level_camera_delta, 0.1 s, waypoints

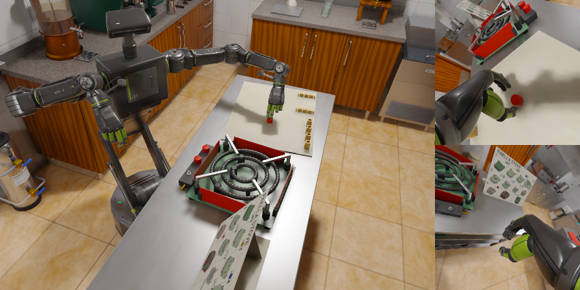R -334 780 915, 0 100 0, 63 0 -78, 24, tips 15 28 125, 23 66 125, 6 66 125, -10 40 66, -22 39 59. L 302 981 1397, 0 100 1, 26 -1 97, 46, tips 15 -16 124, 23 -77 125, 6 -78 125, -10 -40 66, -21 -39 60. Base. Camera 1948, 2 65 76, 100 -3 0

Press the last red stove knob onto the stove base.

R500500500500500500501t499500500i500500500m500500500r500500500l500500500 L501530499500501500499t500500500i500500500m500500500r500500499l500500499 B500500500
